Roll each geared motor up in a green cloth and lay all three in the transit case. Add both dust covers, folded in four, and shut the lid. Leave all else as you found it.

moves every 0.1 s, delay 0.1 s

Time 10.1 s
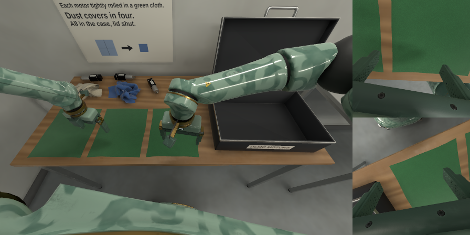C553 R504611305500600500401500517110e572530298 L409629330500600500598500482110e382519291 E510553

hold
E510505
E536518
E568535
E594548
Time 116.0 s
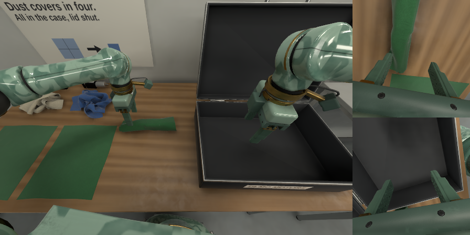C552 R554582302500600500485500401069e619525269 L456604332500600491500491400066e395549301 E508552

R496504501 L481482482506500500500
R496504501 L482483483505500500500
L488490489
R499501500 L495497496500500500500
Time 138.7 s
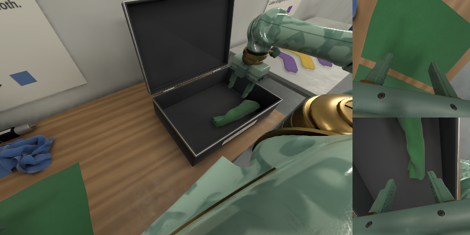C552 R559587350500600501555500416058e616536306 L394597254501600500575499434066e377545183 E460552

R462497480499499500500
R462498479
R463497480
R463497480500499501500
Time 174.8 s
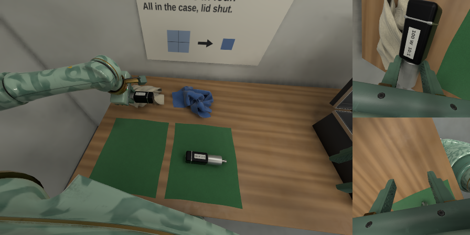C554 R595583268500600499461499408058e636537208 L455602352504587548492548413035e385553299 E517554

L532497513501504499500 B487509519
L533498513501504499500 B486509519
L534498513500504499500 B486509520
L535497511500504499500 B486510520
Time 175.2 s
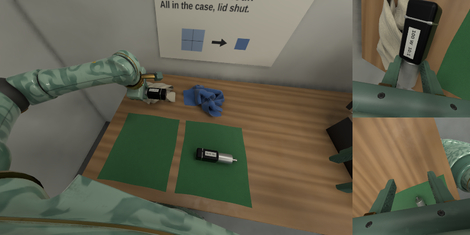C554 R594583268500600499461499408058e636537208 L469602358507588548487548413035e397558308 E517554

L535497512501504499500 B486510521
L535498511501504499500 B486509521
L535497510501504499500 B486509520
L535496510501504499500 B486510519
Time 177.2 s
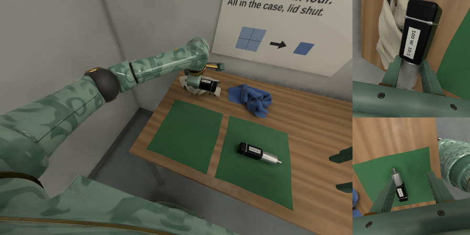C554 R595583268500600499461499408058e635537208 L525602373517588545469548418035e449562321 E517554

hold
hold
L500498499
hold
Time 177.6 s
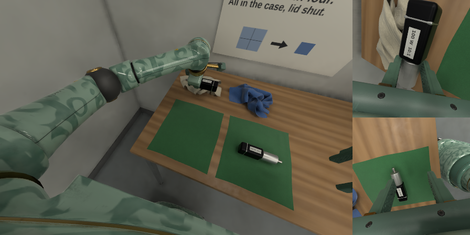C554 R594584268500600499461499408058e635537208 L526602373518588545469548418035e449562321 E517554

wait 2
E499501
E488496
E467488
E447479
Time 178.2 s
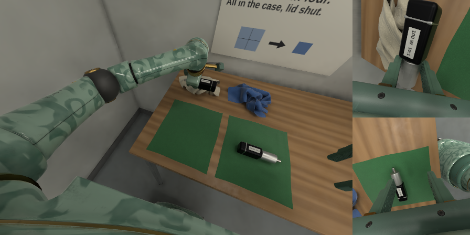C554 R594584270500600499463499407058e636537212 L523602374517588545471548417035e447562320 E516554

E443477
E458483
hold
hold
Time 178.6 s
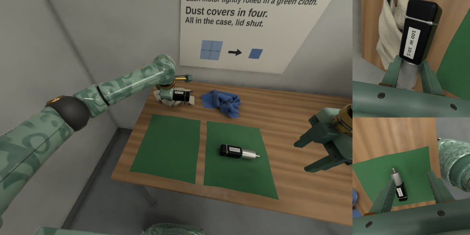C549 R583585287500600499483499401058e637539239 L492604374507588548489548413035e430564306 E504549

hold
hold
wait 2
L498500483
L496502466
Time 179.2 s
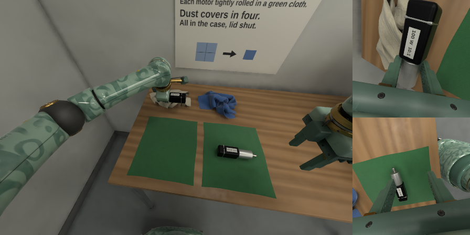C549 R582585289500600499485499401058e637539242 L490604374506588548490548413035e429564304 E503549

L495504459500501500500
L495504460
L495505460
L495505460
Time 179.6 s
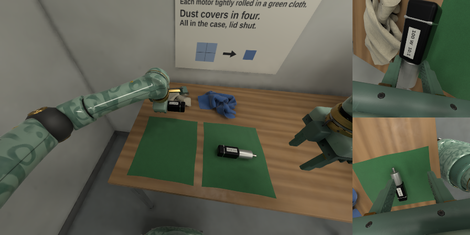C549 R582585289500600499485499401058e637539242 L488606359506587548489549413035e420567301 E503549

L496507460
L497509461
L497510462
L497509462
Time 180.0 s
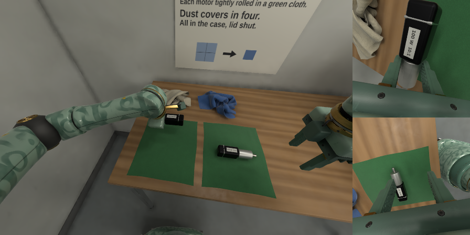C549 R582585289500600499485499401058e637539242 L486610343506587548489549413035e413571297 E503549

L497509462
L498509464
L499506477
hold
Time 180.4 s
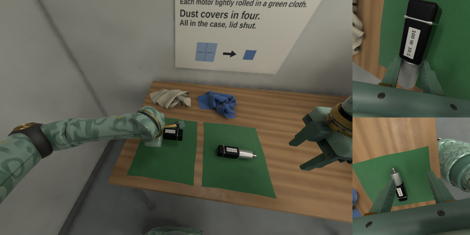C549 R582585289500600499485499401058e637539242 L485614327506587548489549413035e410574294 E503549

L500498499
hold
L500499499
L501505497500501499500
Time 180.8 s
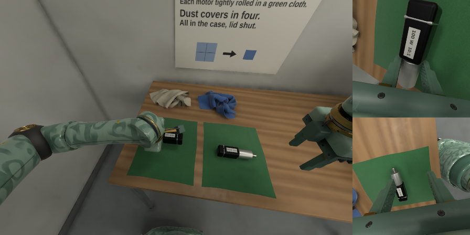C549 R582585289500600499485499401058e637539242 L484615325506588548489548413035e409575294 E503549

L502512495500502499500
L502516494
L502514494500501499500
L502508496
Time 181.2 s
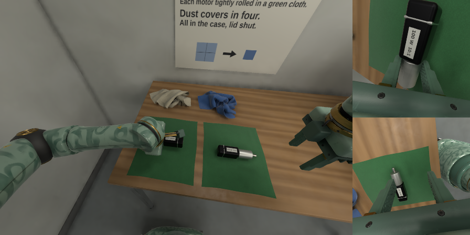C549 R582585289500600499485499401058e637539242 L485620324507588548488548413035e409578292 E503549

L501501498500501500500
hold
L500497499500500499500
hold
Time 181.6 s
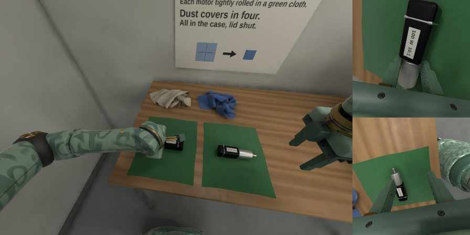C549 R582585289500600499485499401058e637539242 L485623323507588547487548413035e410579291 E503549

hold
L500499499
L500501499
L499502499
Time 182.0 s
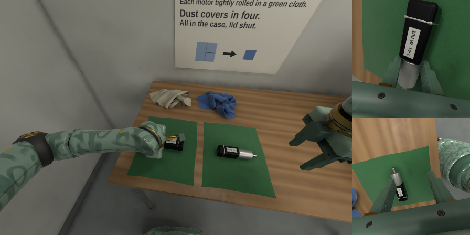C549 R582585289500600499485499401058e637539242 L485623323507588547487548413035e409579291 E503549

L499502499
L500501499
L500501499
L500501499501499499500
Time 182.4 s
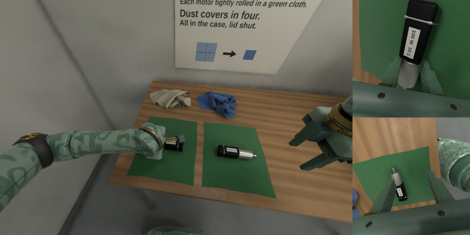C549 R582585289500600499485499401058e637539242 L485625323507588547487548413035e409580290 E503549

L500502499
hold
L500498499
hold
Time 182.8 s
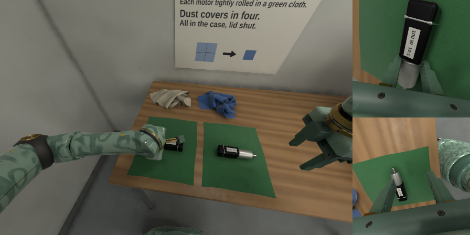C549 R582585289500600499485499401058e637539242 L485625324507587548488548413035e409580290 E503549

hold
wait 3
L500499500500500501510
L501499500500501501508
hold
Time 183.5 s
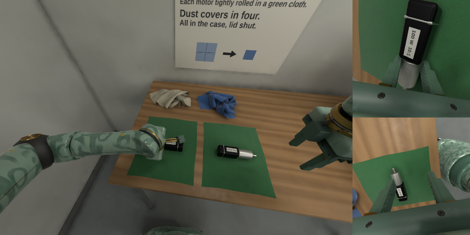C549 R582585289500600499485499401058e637539242 L485625323507588548488548413036e410580290 E503549

L500500498499500500507
L499497497
L499494495
L499485493499500500500
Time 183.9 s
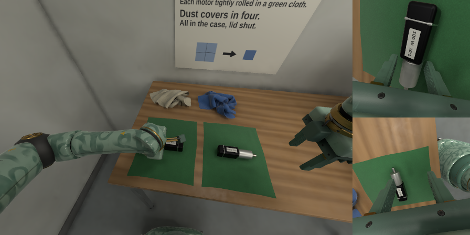C549 R582585289500600499485499401058e637539242 L486624323507588547487547413050e410580291 E503549

L499479490497500500500
L498476489497500501500
L498478490497500501500
L499486494
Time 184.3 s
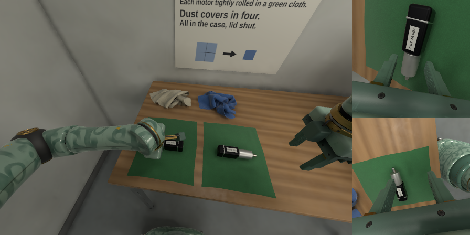C549 R582585289500600499485499401058e637539242 L485617319506589545487545412050e409576293 E503549

L500495497
hold
hold
R484505500500500500497 L495501496497500500497
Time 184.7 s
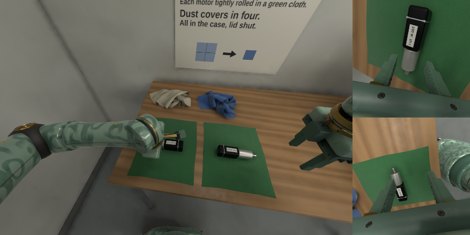C549 R582585289500600499485499401058e637539242 L485613318506590543487543411050e410574294 E503549

R467510501500500500495 L491501491494500501496
R459513502 L489502490493500501500
R460513502500500500497 L490502490493500501500
R461513501 L490503489493500501500
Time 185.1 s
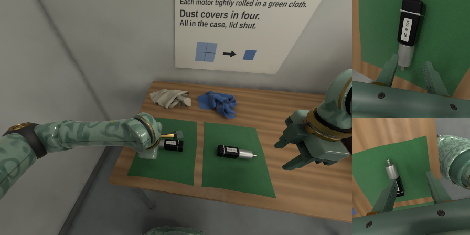C549 R571589289500600499485499401053e633541253 L482614315505593537486537408046e407573294 E503549

R460512501500500500497 L490502488493499501495
R459512501 L489502489493499500500
R460512501501500501497 L489502490494500500500
R461513501 L490502489494500501500
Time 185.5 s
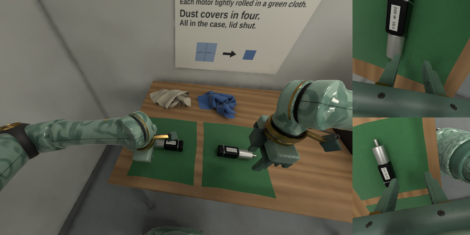C549 R554595290501600499485499401047e623544271 L477615310504596527486528405041e403571292 E503549

R461513501500499501497 L491502488493500501496
R461512502 L492504490493500501500
R461512502 L493505490494500501500
R461512501501500500500 L494506490495500501500
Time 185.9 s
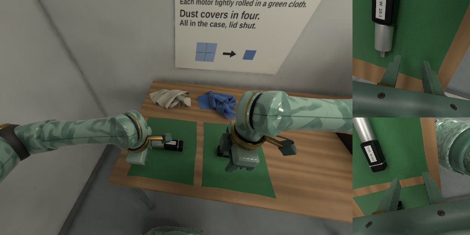C549 R537600291500600499486499401041e609548285 L473617306503598518486518403037e400570291 E503549

R462514500501500500495e462513521 L494506489495500501497
R465519499e466519515 L494506490495500501500
R469524498e471522509 L495505490494500501500
R472526497e472523505 L495505490494500501500
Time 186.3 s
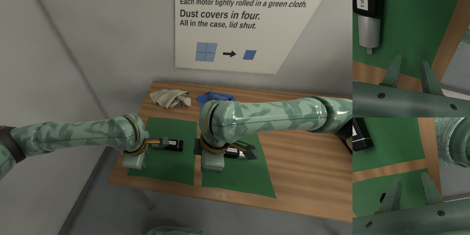C549 R522607291501600500486500401036e594553294 L471619302501599511486511402034e398571289 E503549

R472527497500500501495 L494505490495500501497
R472527497 L494505489495500500500
R474525497 L495505490495500500500
R484516498 L497503494
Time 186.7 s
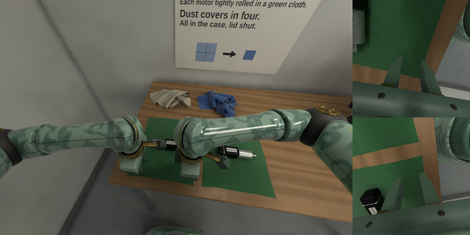C549 R509619290500600500486500401031e581563296 L468622298500600503486503401031e396571288 E503549

hold
hold
hold
R500506500 L500505500
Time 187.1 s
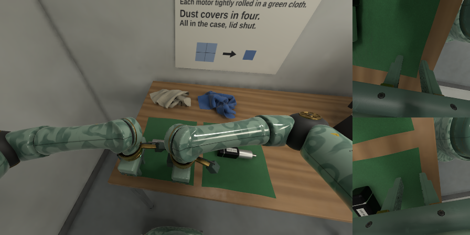C549 R505623289500600500486500401031e577566296 L468623296500600500486500401031e396572287 E503549

R500513499 L500510500500500501500
R501516499 L500512500
R501514499 L500512499
R500508499 L500507499
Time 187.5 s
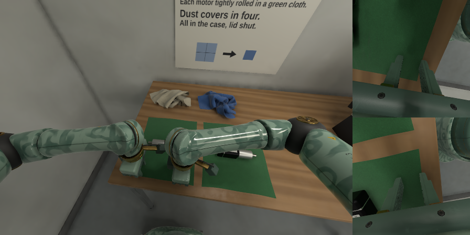C549 R505627289500600500486500401031e577570295 L468626296499600500486500401031e396574286 E503549

R500503499
hold
hold
L500500500
R500500500 L500501500
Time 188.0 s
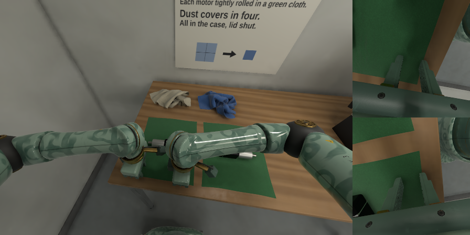C549 R505630289500600500486500401031e577571294 L468628296499600500486500401031e396575286 E503549

R500501500
R500502500 L500502499
R500502500 L500502499
R500502499 L500502499
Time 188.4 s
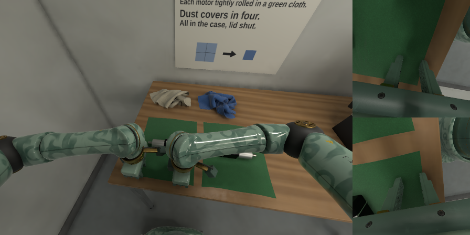C549 R505630289500600500486500401031e577572294 L468629296500600500486500401031e396575285 E503549

R500502499500500500496 L500502500500500500496
R500502500
R501502502500500500496 L500502501499500500493
L500502502
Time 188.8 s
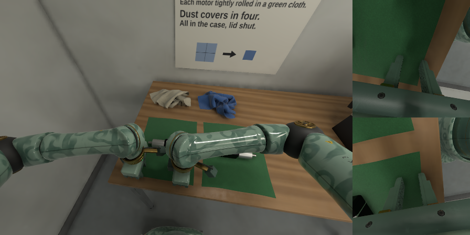C549 R505630289500600500486500401023e577572294 L468629297500600500486500401031e396575285 E503549

R501502502501500500496 L500502502
R501502503 L500501502
R501502503500500500496 L500501502500500500493
R501502503 L500502502
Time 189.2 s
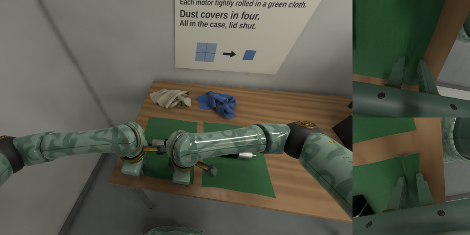C549 R505630290499600500486500401016e578572294 L468629297500600500486500401016e396575286 E503549

R500502502500500499496 L500502502500500500495
R500502502 L500501502
R501502503501500500497 L500501502499500501497
R501502503 L500502502
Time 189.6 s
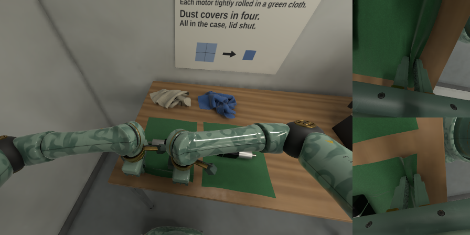C549 R505630291500600500486500401008e577572294 L468629298500600500486500401008e397575286 E503549

R501501502500500500497 L500502502500500500497
R500502503 L499502503
R500502503
R501502502 L500502502
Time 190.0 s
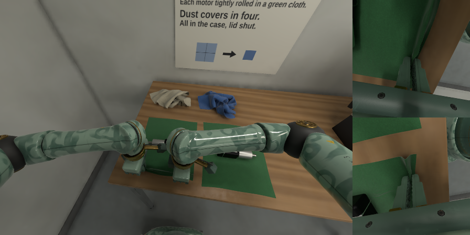C549 R505630292500600500486500401006e578572294 L468629299500600500486500401006e397575286 E503549

R501502502500501500497 L500502502
R501502502500501500504
R501502501500500500504
L499501501
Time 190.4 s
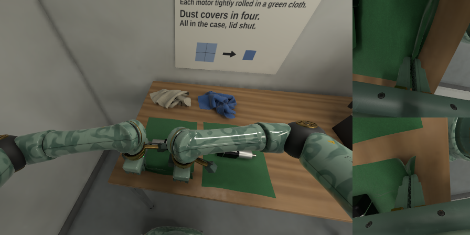C549 R505630292499600500486500401002e578572294 L468629299500600500486500401006e397575286 E503549

hold
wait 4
R501493504501500499500 L500493504
R501484507 L500485507
R501477510499500499500 L501478510499500500500
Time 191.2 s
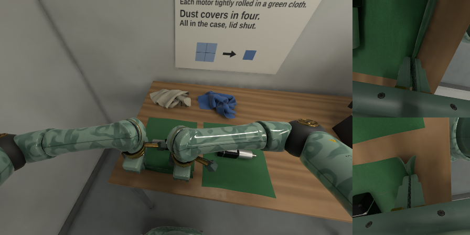C549 R506628293500600500486500401002e578571294 L468627300500600500486500401006e397574286 E503549

R502476511496500500500 L502475512497500501500
R502475516493500501500 L502475516494500501500
R503476520491500501500 L503477521491500501500
R503479524490500502500 L504480524489500502500
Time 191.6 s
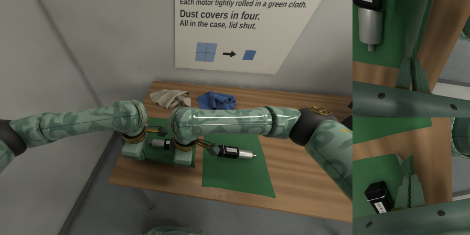C549 R506618300500600493486493401002e579563297 L469617306499600493486493401006e399567292 E503549

R504484526488500502500 L504483526488500502500
R505489527487500502500 L504489527487500502500
R504494527487500502500e490500503 L503494528487500502500
R504500527486500502500 L503500527487500502500
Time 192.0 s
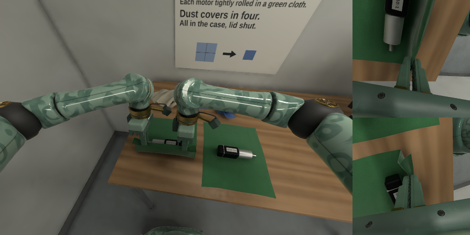C549 R508612311497597475486475404002e578558299 L471611318496597474486474404006e406560299 E503549

R504505525486500502500 L503505525486500502500
R503509522486501502500 L503510522486500502500
R503513518487501502500 L502513518488500502500
R502515513490500501500 L501514513490500502500
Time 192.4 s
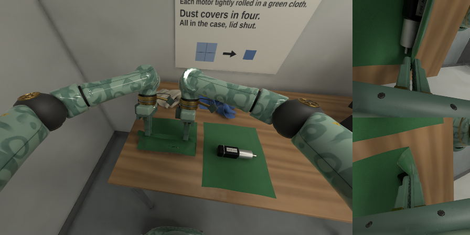C549 R509614321494589454487454412002e570559300 L472613328493588454487453413006e420558304 E503549

R502515509493500501500 L501514510493500502500
R501512506496500500500 L501512506496500501500
R501508505 L500509504
R500505503 L499507502
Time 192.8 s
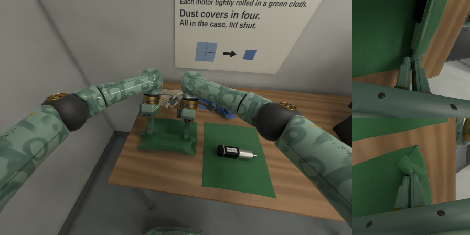C549 R510620325492584446488445417002e560562299 L473619332492583445488445418006e432560306 E503549

R500504501 L500504501
hold
L500500500
hold
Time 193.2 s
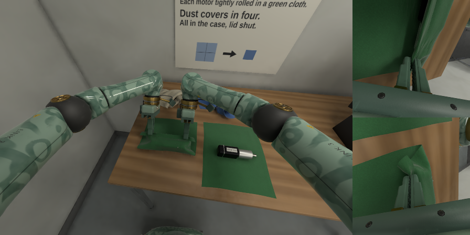C549 R510621326493584446488446417002e558562299 L473620333492584446488445417006e434561306 E503549

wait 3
R501500499
hold
hold
R500499499
hold
R500500499500500500510 L500500500500500500510
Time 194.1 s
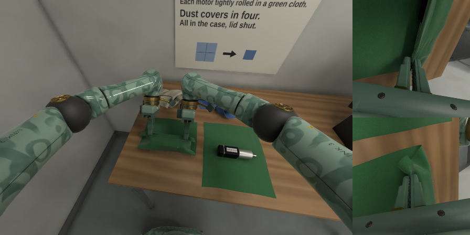C549 R510621326492584446488446417002e559562299 L473620333492584446488445417006e434561306 E503549

R500500500501500500507 L500500500501500500503
R500500501 L501500501
R500499502501500500507 L501500501502500500500
R500499502502499500510 L501500502502500500511
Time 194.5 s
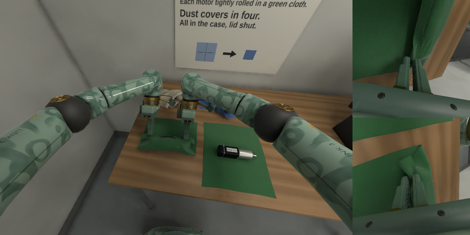C549 R510622326492584447488446417008e559562299 L473620333492584446488446417008e434561306 E503549

R501497504504500500500 L500497504504499499500
R501494506506500499504 L501494506506500499503
R501492507507500499500 L501492507507500499500
R501492507508500499504 L501492507508500499505
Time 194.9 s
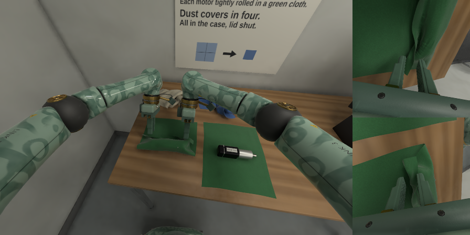C549 R511620328493587451488451414022e561561300 L473619335493587451487451414022e432561306 E503549

R501488504511500498500 L501489504511500499500
R500484499515500498505 L500485499515500498504
R500482496516500498500 L499482496517500497500e468499493
R499483495515500498500 L499483496515500497500
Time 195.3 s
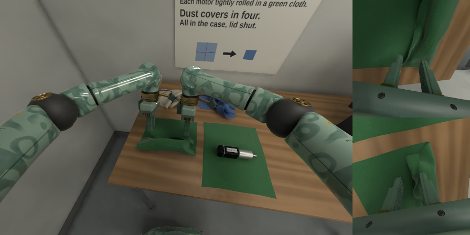C549 R511616329495594467487466407031e568558300 L473615336495594466487466407031e424559305 E503549

R499490497509500499500 L500489498509500498500
R500497499
R501499500500500500500
hold
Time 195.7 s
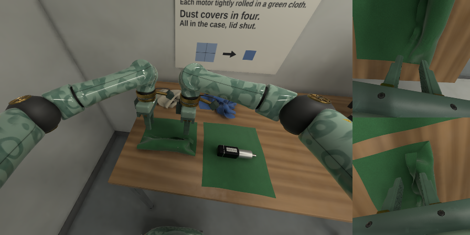C549 R511612329497598480486480403031e573556300 L473610336497598481486481403031e416559303 E503549

hold
hold
hold
B500496496
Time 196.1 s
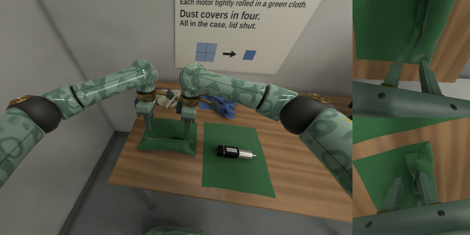C549 R511611329497598480486480403031e573556300 L473610336497598480486480403031e417559303 E503549

B501483484
B503468469
B503457457
L504499500500500501500 B503453453
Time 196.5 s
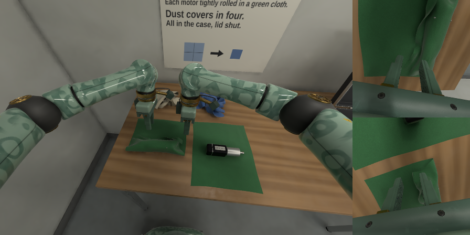C549 R511611328498598480486480403031e570556301 L473610336498598480486480403031e413559302 E503549

R500499499 B502458459
B502469470
B501485486
hold
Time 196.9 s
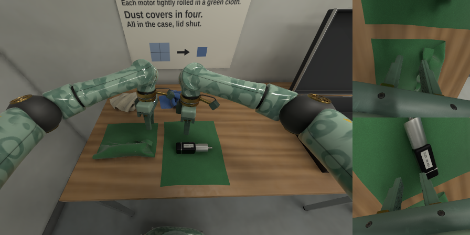C549 R510611329497598480486480403031e571556301 L473610336497598480486480403031e414559303 E503549

hold
L499500499
hold
hold
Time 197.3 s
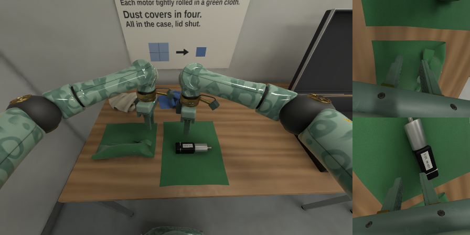C549 R511611329497598480486480403031e573556300 L473610336497598480486480403031e417559303 E503549

hold
R508501487503498500500 L508501483503498500500
R518503474506495500500 L517503467506495500500
R523504468507494499500 L521503460507494500500
